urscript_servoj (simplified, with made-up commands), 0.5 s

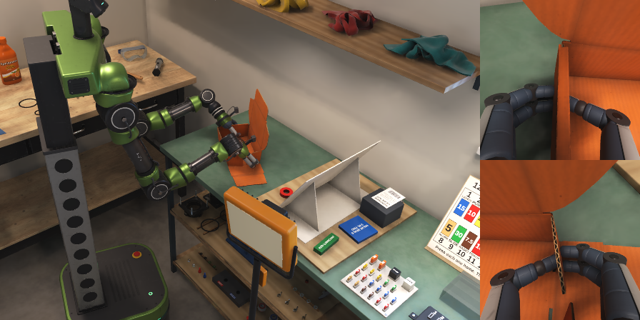R joints -6 11 100 38 -70 85, 669 -106 16, 64 -1 -77, -5 -100 -2, 0, tips 0 -7 128, 12 8 131, -12 9 131. L joints 1 18 90 52 -81 66, 696 114 15, 64 -20 -75, -23 -97 6, 6, tips 0 8 128, 12 -15 131, -12 -15 130. Torso joints 595. Base. Camera -149 -1681 1315, 35 73 -59, 92 -40 5
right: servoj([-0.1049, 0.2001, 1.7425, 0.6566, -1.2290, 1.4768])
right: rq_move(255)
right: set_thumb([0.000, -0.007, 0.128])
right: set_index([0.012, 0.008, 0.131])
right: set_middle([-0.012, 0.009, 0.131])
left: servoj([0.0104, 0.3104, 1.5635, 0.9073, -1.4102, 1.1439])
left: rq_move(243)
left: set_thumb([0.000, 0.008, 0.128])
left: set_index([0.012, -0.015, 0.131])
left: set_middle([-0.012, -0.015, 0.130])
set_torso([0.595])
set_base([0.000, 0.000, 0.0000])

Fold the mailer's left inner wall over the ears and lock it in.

right: servoj([-0.1024, 0.2060, 1.7283, 0.6595, -1.2265, 1.4740])
right: set_thumb([0.000, -0.002, 0.126])
right: set_index([0.012, 0.004, 0.129])
right: set_middle([-0.012, 0.004, 0.128])
left: servoj([-0.0248, 0.2537, 1.5776, 0.8365, -1.2758, 1.0999])
left: rq_move(255)
left: set_thumb([0.000, 0.005, 0.127])
left: set_index([0.012, -0.010, 0.129])
left: set_middle([-0.012, -0.011, 0.128])
set_torso([0.593])
